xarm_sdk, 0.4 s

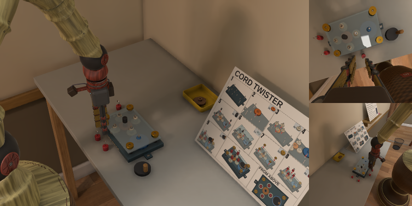R 391 230 99, 1 0 -100, -22 -98 0, 32. Base. Camera 42 -740 1034, 38 67 -64, 87 -50 -1
arm.set_servo_cartesian([391.0, 229.8, 99.4, -179.7, -0.6, -12.6])
arm.set_gripper_position(207)
base.move(0.0, 0.0, 0.0)

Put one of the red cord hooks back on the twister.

arm.set_servo_cartesian([384.1, 215.9, 93.3, -179.6, -0.5, 2.2])
base.move(0.1, 0.1, 0.0)
